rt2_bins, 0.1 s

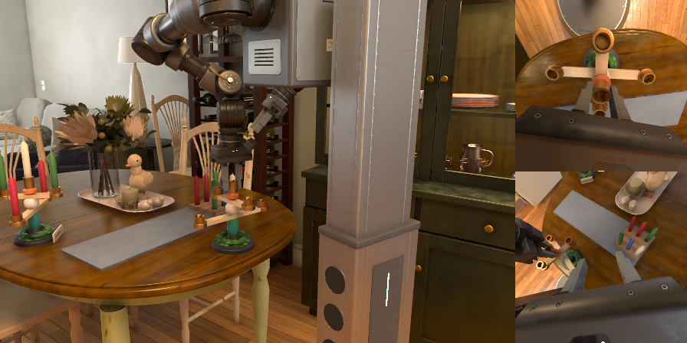R 443 -77 327, 27 58 -76, 91 -42 0, 53. L 308 102 187, 0 0 -100, 10 99 0, 29. Base. Camera -740 749 525, 79 -56 -23, -58 -82 0

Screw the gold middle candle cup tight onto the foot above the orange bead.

0 128 128 128 128 128 128 132 128 128 128 128 128 128 214 128 128 128
